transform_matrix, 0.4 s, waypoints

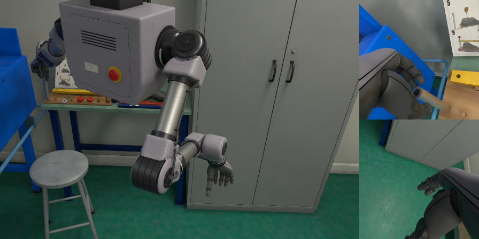R 142 -299 848, -28 -9 -96, 96 6 -29, 96, tips 15 -12 123, 26 105 124, 5 106 125, -16 106 122, -40 102 103. L 355 853 932, 0 0 -100, -26 -96 0, 35, tips 15 -22 124, 23 -72 125, 5 -72 125, -11 -40 66, -27 -38 60. Base. Camera -737 -622 1691, 75 41 -51, 50 -86 4
right matrix: -0.081 0.956 -0.282 0.142 0.994 0.059 -0.088 -0.299 -0.067 -0.288 -0.955 0.848; gripper: 0.096; thumb: 0.015 -0.012 0.123; index: 0.026 0.105 0.124; middle: 0.005 0.106 0.125; ring: -0.016 0.106 0.122; little: -0.040 0.102 0.103
left matrix: 0.965 -0.264 -0.001 0.355 -0.264 -0.965 0.000 0.853 -0.001 0.000 -1.000 0.932; gripper: 0.035; thumb: 0.015 -0.022 0.124; index: 0.023 -0.072 0.125; middle: 0.005 -0.072 0.125; ring: -0.011 -0.040 0.066; little: -0.027 -0.038 0.060
base: 0.000 0.000 0.000

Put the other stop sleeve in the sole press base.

right matrix: -0.081 0.956 -0.282 0.143 0.994 0.059 -0.088 -0.299 -0.067 -0.288 -0.955 0.848
left matrix: 0.965 -0.264 -0.002 0.355 -0.264 -0.965 0.001 0.853 -0.002 0.000 -1.000 0.932; gripper: 0.014; thumb: 0.015 -0.034 0.124; index: 0.022 -0.061 0.125; middle: 0.005 -0.060 0.125; little: -0.027 -0.037 0.059
